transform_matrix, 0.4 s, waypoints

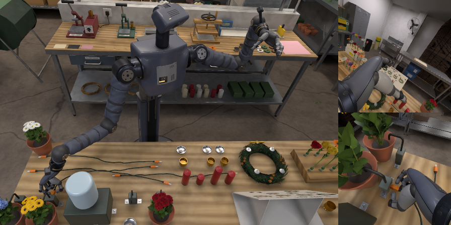R 346 -713 47, 52 6 -85, -36 -89 -28, 16, tips 17 26 106, 17 70 108, 6 44 70, -10 41 62, -22 40 56. L 388 380 605, 48 -78 -40, -88 -44 -19, 96, tips 15 12 123, 21 -106 124, 4 -106 125, -13 -107 122, -28 -104 102. Base. Camera 992 -515 1114, -60 38 -71, 48 88 7
right matrix: 0.777 -0.357 0.518 0.346 -0.449 -0.892 0.058 -0.713 0.441 -0.278 -0.853 0.047; gripper: 0.016; thumb: 0.017 0.026 0.106; index: 0.017 0.070 0.108; middle: 0.006 0.044 0.070; ring: -0.010 0.041 0.062; little: -0.022 0.040 0.056
left matrix: 0.021 -0.879 0.477 0.388 -0.443 -0.436 -0.783 0.380 0.896 -0.195 -0.399 0.605; gripper: 0.096; thumb: 0.015 0.012 0.123; index: 0.021 -0.106 0.124; middle: 0.004 -0.106 0.125; ring: -0.013 -0.107 0.122; little: -0.028 -0.104 0.102
base: 0.000 0.000 0.000

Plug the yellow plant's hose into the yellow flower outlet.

right matrix: 0.785 -0.316 0.533 0.348 -0.396 -0.918 0.039 -0.675 0.477 -0.241 -0.845 0.067; index: 0.017 0.068 0.108; middle: 0.006 0.043 0.074; ring: -0.010 0.041 0.065; little: -0.022 0.040 0.058
left matrix: 0.021 -0.878 0.477 0.387 -0.443 -0.436 -0.783 0.381 0.896 -0.195 -0.399 0.606
